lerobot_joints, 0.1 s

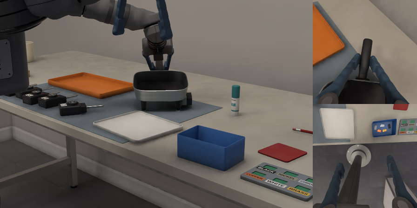R joints 107 38 -84 120 -111 119 -149, 400 -115 306, 0 0 -100, 21 -98 0, 124. L joints 84 15 -107 47 -152 81 76, 810 293 98, 50 50 -71, 76 -65 7, 27. Camera -271 -943 449, 63 73 -28, 76 -65 -1
{"right_j1.pos": 106.6, "right_j2.pos": 37.5, "right_j3.pos": -84.4, "right_j4.pos": 119.6, "right_j5.pos": -111.2, "right_j6.pos": 119.5, "right_j7.pos": -148.9, "right_grip.pos": 100, "left_j1.pos": 84.4, "left_j2.pos": 15.2, "left_j3.pos": -107.4, "left_j4.pos": 47.4, "left_j5.pos": -151.9, "left_j6.pos": 81.3, "left_j7.pos": 76.2, "left_grip.pos": 22}

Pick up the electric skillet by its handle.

{"right_j1.pos": 106.6, "right_j2.pos": 37.6, "right_j3.pos": -84.4, "right_j4.pos": 119.7, "right_j5.pos": -111.2, "right_j6.pos": 119.5, "right_j7.pos": -148.9, "right_grip.pos": 100, "left_j1.pos": 86.5, "left_j2.pos": 14.0, "left_j3.pos": -110.6, "left_j4.pos": 43.9, "left_j5.pos": -144.4, "left_j6.pos": 87.2, "left_j7.pos": 77.5, "left_grip.pos": 0}
